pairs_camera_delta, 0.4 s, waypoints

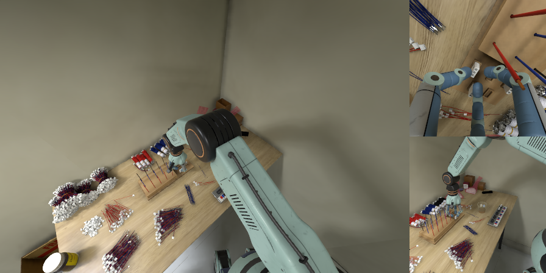R -139 175 841, 0 66 75, -65 -57 50, 23, tips 0 -20 146, 17 10 146, -17 10 147. Base. Camera 796, 0 -65 -76

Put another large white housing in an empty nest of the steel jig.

position x=+0 y=+8 z=+8 rotation rx=+0.1 ry=-0.1 rz=+0.0 grip=-1 index index_x=+0 index_y=+0 index_z=+0 middle middle_x=+0 middle_y=+0 middle_z=+0 | base forward=+0 left=+0 turn_left=+0.0
